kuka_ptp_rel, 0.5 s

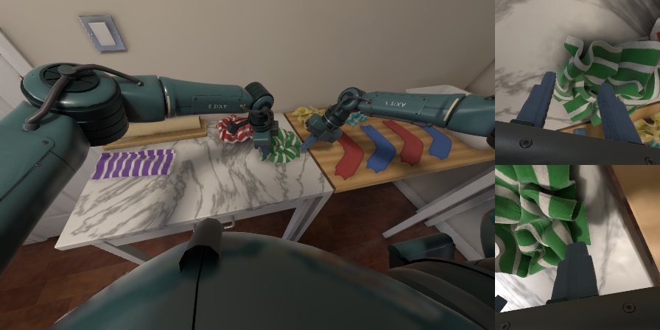R joints 93 61 -111 84 -63 58 -150, 516 -317 886, 12 41 -90, -28 -86 -43, 0. L joints 98 -10 -110 65 -83 56 -34, 512 -165 923, 23 -26 -94, 91 -28 30, 45. Torso joints 384. Base. Head -11 49. Camera 106 -16 1309, 65 -13 -75, -20 -98 0

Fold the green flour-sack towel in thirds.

R: PTP_REL {A1 -1.63, A2 -2.17, A3 -1.88, A4 -1.11, A5 0.65, A6 -3.40, A7 -0.36}
R: GRIP(2.7)
L: PTP_REL {A1 -4.01, A2 -2.67, A3 -1.39, A4 -5.37, A5 -0.94, A6 -1.63, A7 -2.04}
SET_torso({t1 0.8})
